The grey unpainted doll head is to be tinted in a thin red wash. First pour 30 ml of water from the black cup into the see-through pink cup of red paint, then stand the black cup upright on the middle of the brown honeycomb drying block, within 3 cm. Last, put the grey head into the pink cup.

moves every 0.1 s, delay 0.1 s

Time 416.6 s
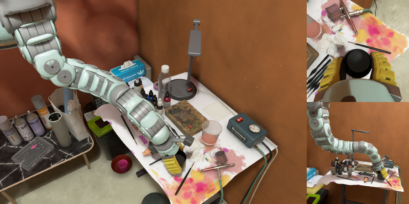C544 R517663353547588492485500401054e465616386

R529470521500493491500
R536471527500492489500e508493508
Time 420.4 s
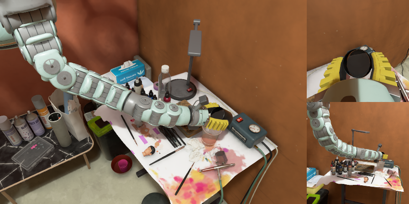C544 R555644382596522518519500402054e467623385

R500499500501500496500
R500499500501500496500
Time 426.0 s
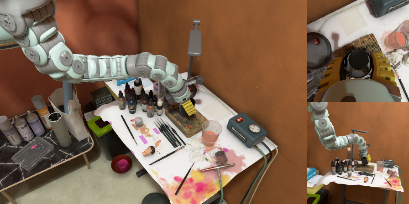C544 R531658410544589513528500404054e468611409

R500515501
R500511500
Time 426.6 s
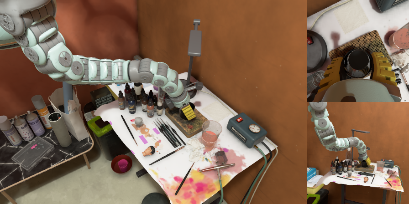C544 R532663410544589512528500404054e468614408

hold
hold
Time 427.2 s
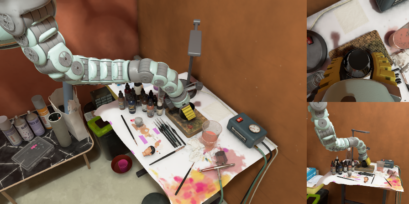C544 R532663410544589512527500404054e468614408

hold
hold
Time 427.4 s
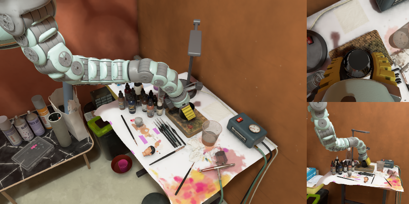C544 R532663410544589512527500404054e468614408

R500501500500500500521
hold
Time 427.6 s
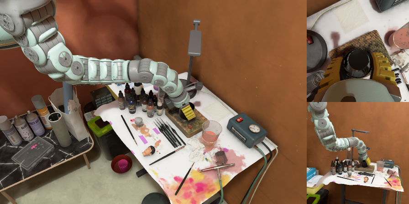C544 R532663410544589512528500404054e468614408

hold
hold
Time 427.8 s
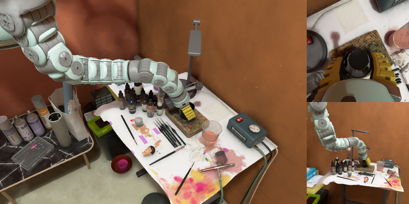C544 R532663410544589512527500404062e468614408

hold
hold
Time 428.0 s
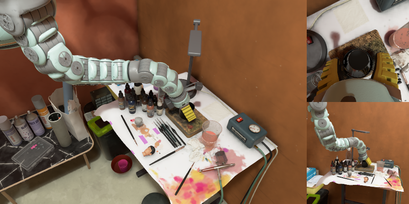C544 R532663410544589512527500404077e468614408

hold
hold
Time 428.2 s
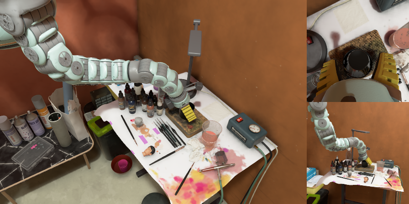C544 R532663410544589512527500404077e468614408

R499497500
R497493500
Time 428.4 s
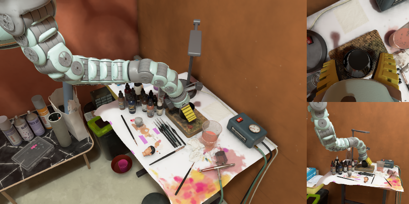C544 R532663410544589512527500404077e468614408

R494486499500499500500
R490477496500498500500
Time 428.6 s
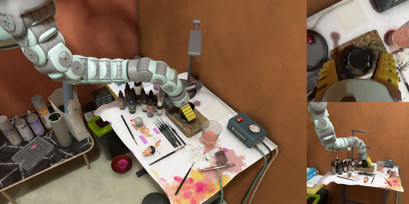C544 R531661410544589512528500404077e467613409

R486475492500495501473
R481481485499489502500
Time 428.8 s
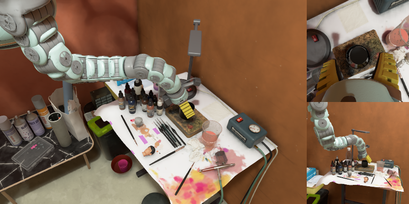C544 R528656409544589513529500404077e466612410

R478490480499483502500
R477497477499481502500
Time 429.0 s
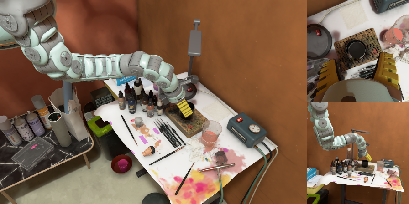C544 R523652404541590517541499409077e464610410

R476501479498481502500
R474502482498481502500
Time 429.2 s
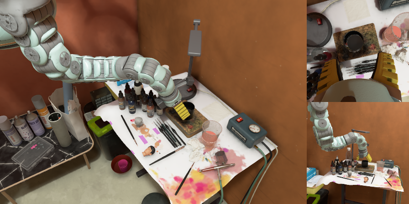C544 R518652400537590521552499415068e463611407

R472503486499482502500
R472504490499484502500e492501496
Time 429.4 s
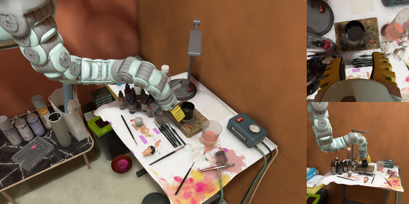C544 R514652397534591524560498420056e462612405

R473504494499486501500e491498502
R470505498499486502500e489497506
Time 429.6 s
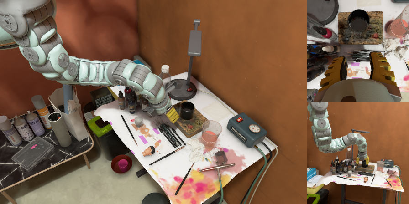C544 R507653395530591527570499428052e459612405

R466506500499486502500e486497508
R460508504499484502500e483495512
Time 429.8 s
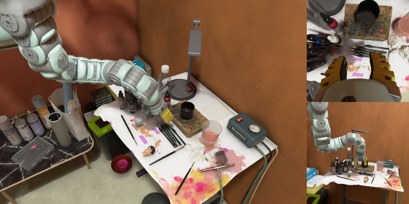C544 R500654395527592529576498435052e456612406

R457510507499482502500e481493515
R459510509498483502500e481494515
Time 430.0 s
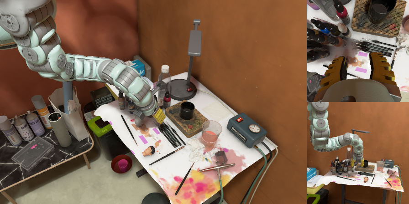C544 R492656396522592531583499444052e452611409

R467508509498486502500e483496512
R476506507499490502500e486498508
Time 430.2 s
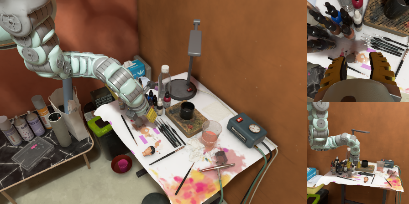C544 R484658398518593532588499453052e449610412

R485504505500493501500e492498505
R493501502e496499502
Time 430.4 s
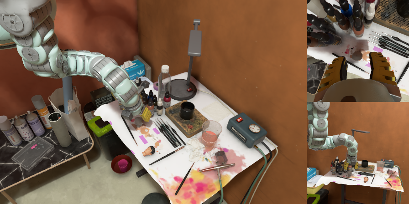C544 R481658399516593533590500457052e447609412

hold
hold
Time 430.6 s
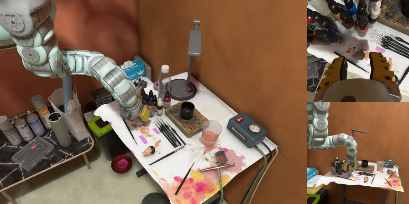C544 R480658399515593533591500458052e446609413

hold
R502507502
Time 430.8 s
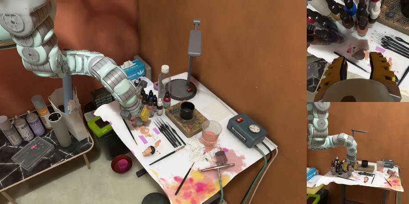C544 R480658399515593533591500458052e446609413

R503514504e496506501
R502518506e495512499
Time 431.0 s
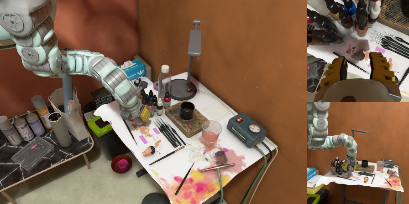C544 R481660400515593533591500458052e446609413

R502519506
R502518504
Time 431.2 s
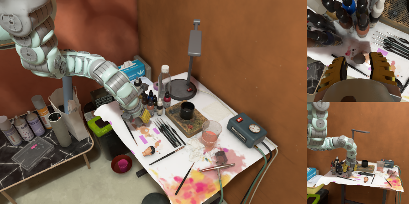C544 R481665401515593533591500459052e445613413

R502515503e497508499
R501509502e496506499
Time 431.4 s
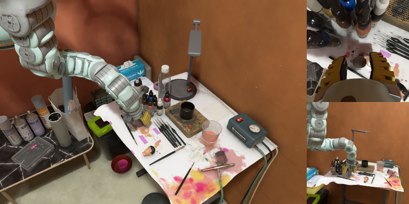C544 R482668402515593533591500459052e445614412

Re497504499
hold
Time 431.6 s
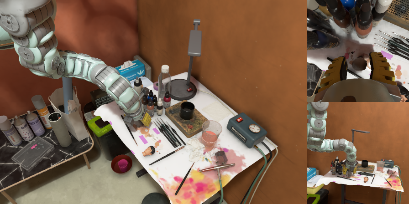C544 R482669402515593533591500458052e445615412

R500500500500500500470
hold
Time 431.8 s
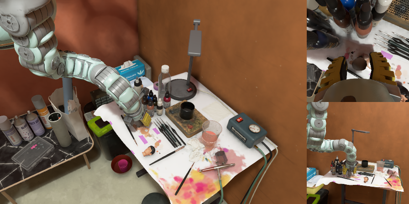C544 R482669402515593533591500458052e444615412

hold
hold
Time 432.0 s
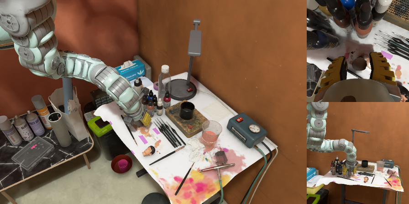C544 R482669402515593533591500458050e444615412

hold
hold
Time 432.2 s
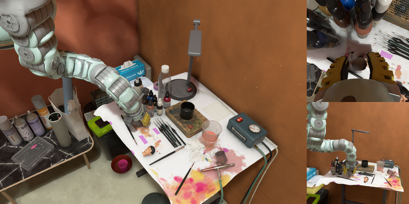C544 R482669402515593533591500458035e444615412

hold
hold
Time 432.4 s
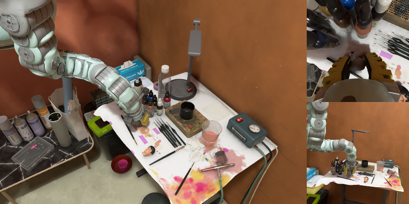C544 R482669402515593533591500458031e444615412

hold
hold
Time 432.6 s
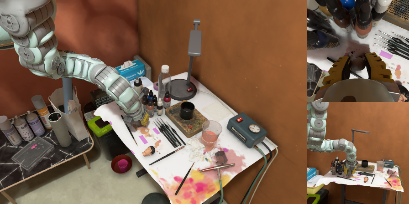C544 R482669402515593533591500458030e444615412

R499495499
R499487497
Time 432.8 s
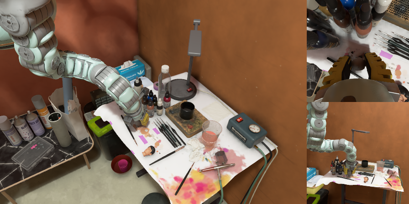C544 R482669402515593533591500458030e444615412

R501477493500502500500
R506472490500504500500
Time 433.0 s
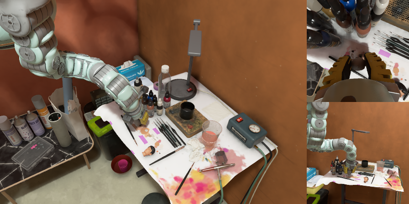C544 R482664401516593533591500457030e445614412

R520473488500509500500e521484497
R533478488501514500500
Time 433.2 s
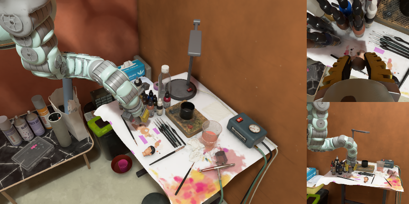C544 R484659398518593532588499453030e448611411

R543480487501518499500
R545482486501519499500e528491488
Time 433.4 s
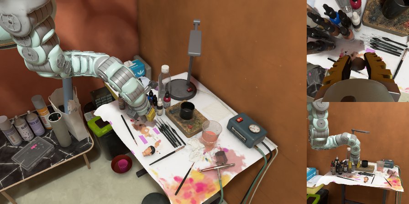C544 R493655396521593530582500442030e455607410

R546483486500519499500e527494486
R547484486500519498500e526496484
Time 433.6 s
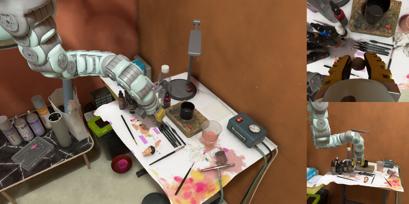C544 R502651393525593527573500432030e460606407

R549484487501519498500e526493483
R550485487501519498500e526493481
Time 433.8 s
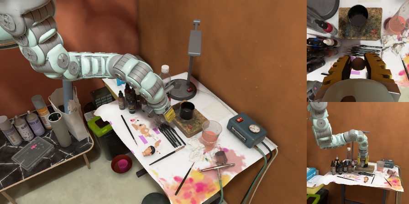C544 R510649391529593525566499425030e463606405

R551486487501520498500e526494478
R551489488500520498500e525496476
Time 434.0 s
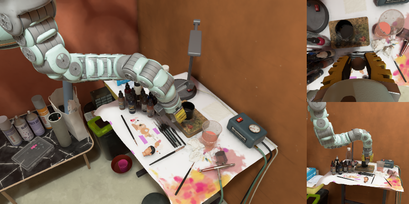C544 R520646388532592521556499417030e469604401

R551492489501519498500
R550494489501518497500e528495470
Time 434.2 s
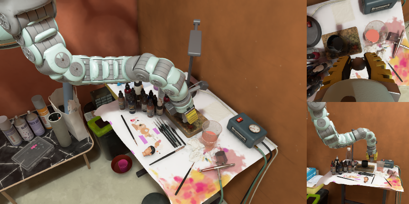C544 R530644386535592516544499410030e474603396

R544497490501517498500e526494471
R537498492501515498500e523491476
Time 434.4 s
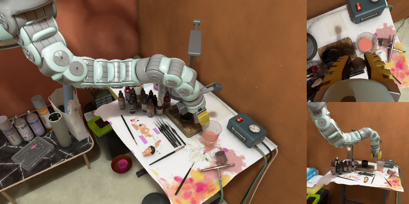C544 R542643383539592511530499405030e483601387

R528499495501511498500
R519499498501507498500
